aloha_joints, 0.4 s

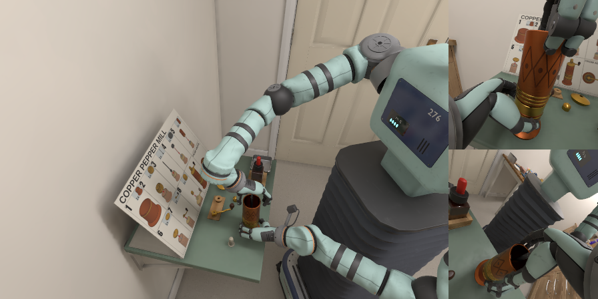R joints 71 16 -65 49 149 -130 -76, 445 -42 1006, 0 0 -100, -98 19 0, 62, tips 13 2 105, 20 77 105, 6 77 106. L joints 19 18 -50 85 3 -28 107, 445 -38 888, 14 -80 -58, -99 -17 0, 47, tips 13 -10 104, 20 -69 105, 4 -69 105. Torso joints 390. Base. Camera 595 397 1686, -12 -70 -70, -98 20 -3
[0.336, 0.308, -0.874, 1.490, 0.051, -0.491, 1.874, 0.58, 0.013, -0.010, 0.104, 0.020, -0.069, 0.105, 0.004, -0.069, 0.105, 1.248, 0.275, -1.142, 0.861, 2.599, -2.268, -1.319, 0.77, 0.013, 0.002, 0.105, 0.020, 0.077, 0.105, 0.006, 0.077, 0.106, 0.390, 0.000, 0.000, 0.000]

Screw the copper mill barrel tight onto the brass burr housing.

[0.338, 0.309, -0.875, 1.491, 0.055, -0.492, 1.875, 0.39, 0.017, -0.047, 0.092, 0.018, -0.050, 0.102, 0.004, -0.050, 0.100, 1.250, 0.270, -1.142, 0.848, 2.596, -2.269, -1.323, 0.66, 0.013, 0.006, 0.105, 0.020, 0.072, 0.105, 0.006, 0.072, 0.106, 0.390, 0.000, 0.000, 0.000]
